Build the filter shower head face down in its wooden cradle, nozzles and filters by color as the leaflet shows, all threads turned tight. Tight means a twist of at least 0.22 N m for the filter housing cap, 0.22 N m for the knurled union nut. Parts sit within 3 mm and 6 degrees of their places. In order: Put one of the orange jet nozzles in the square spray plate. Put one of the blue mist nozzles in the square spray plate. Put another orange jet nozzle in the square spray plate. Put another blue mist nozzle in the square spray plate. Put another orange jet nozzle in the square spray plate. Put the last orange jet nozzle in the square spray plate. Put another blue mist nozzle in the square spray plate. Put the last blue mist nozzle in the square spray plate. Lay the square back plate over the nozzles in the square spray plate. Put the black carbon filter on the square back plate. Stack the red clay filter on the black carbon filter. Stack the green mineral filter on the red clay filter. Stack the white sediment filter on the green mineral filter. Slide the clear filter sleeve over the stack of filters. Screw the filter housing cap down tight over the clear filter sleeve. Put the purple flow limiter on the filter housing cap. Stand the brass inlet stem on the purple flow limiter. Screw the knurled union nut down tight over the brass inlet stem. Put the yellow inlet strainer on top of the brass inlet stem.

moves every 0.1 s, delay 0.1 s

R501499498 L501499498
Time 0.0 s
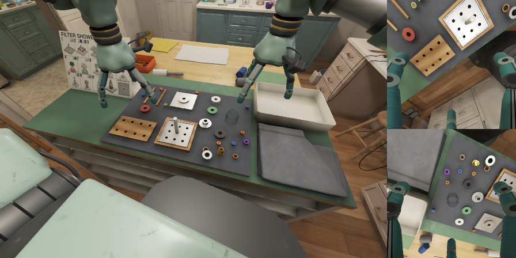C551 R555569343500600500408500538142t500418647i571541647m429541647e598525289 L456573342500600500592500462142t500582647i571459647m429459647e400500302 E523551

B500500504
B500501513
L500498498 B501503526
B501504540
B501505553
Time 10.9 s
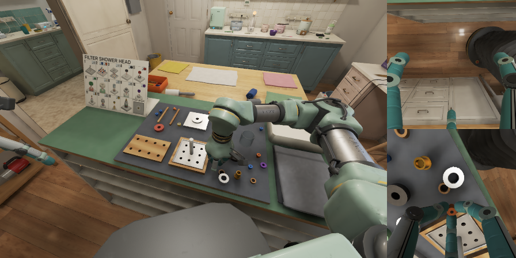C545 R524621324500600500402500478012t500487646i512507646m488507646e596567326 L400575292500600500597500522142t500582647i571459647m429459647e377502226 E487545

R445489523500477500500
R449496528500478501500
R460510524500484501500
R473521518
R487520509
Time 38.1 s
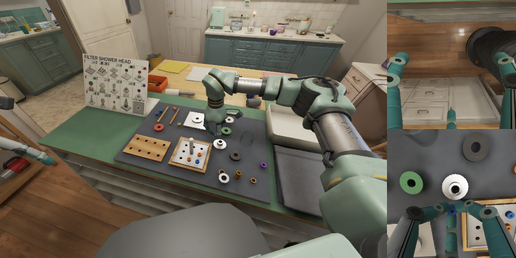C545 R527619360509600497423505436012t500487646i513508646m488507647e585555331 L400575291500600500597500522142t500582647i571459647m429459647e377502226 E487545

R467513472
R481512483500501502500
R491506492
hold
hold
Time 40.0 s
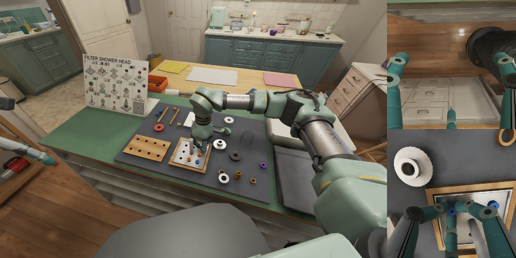C545 R514629350502600498422500437012t500487646i513507646m488507647e581564332 L400575292500600500597500522142t500582647i571459647m429459647e377502226 E487545

hold
R501498499t500506497i492496496m508495495
R501497499t500502499i497499499m503498499
R501496499t500499500i501500500m499500500
R501495499t500498500i502501500m498501500
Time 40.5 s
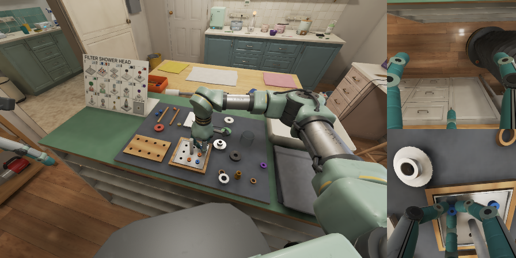C545 R514629350502600498422500437013t500486646i514507646m488507647e581564332 L400575292500600500597500522142t500582647i571459647m429459647e377502226 E487545

R501491499t500497500i503501500m497502500
R501484499t500496500i504502500m497502500
R501474499m497502500
R501463499t500497500i501501500m497502500
R501453499
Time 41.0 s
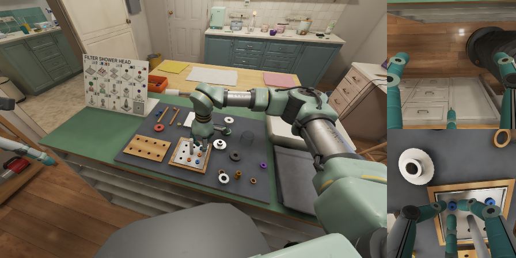C545 R514624350502600498422500437022t500482646i518509646m484509647e581562332 L400575292500600500597500522142t500582647i571459647m429459647e377502226 E487545

R501446499
R501447499t500499500
R501454499
R501469499
hold
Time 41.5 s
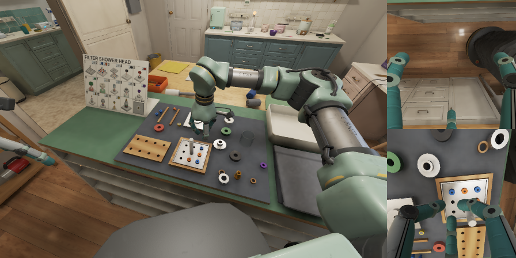C545 R514605350502600499422501437025t500480646i518510646m482510647e581549332 L400575292500600500597500522142t500582647i571459647m429459647e377502226 E487545

hold
hold
hold
B501502500
B505508500
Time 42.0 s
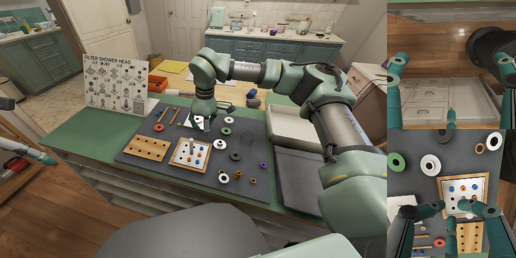C545 R514601350502600498422500437025t500480646i518510646m482510647e581547332 L400575292500600500597500522142t500582647i571459647m429459647e377502226 E487545

B511517500
B518527500
B524536500
B529544500
B533550499
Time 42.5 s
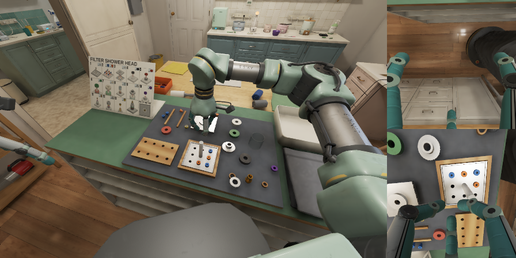C545 R513601350502600498422500437025t500480646i518510646m482510647e581547332 L399575292500600500597500522142t500582647i571459647m429459647e378502226 E487545

B536554499
B538557499
B539559500
B539560500
B538559500
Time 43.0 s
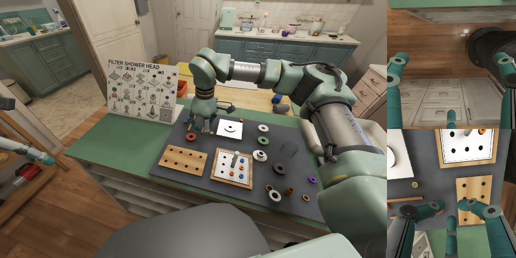C545 R514601350502600498422500437025t500480646i518510646m482510647e584547331 L400575292500600500597500522142t500582647i571459647m429459647e380502225 E487545

B536556499
B534551500
R503499498500500500500 B530545500
B525538500
B519529499
